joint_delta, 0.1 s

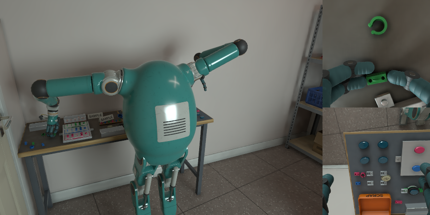R joints 72 127 -71 137 105 -69 -62, 251 -422 220, 0 -1 -100, 0 100 -1, 126, tips 0 -75 146, 12 74 147, -12 74 147. L joints 25 89 -43 93 -102 59 -9, 357 568 1, 4 14 -99, 90 -43 -3, 22, tips 0 24 130, 12 -11 131, -12 -20 130. Torso joints 470. Base. Camera -1087 456 722, 85 -38 -38, -40 -92 1

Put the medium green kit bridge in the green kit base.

Ri500500500m500500500 L500500500500500500500498t500500500i500505500m500500500 B500500500
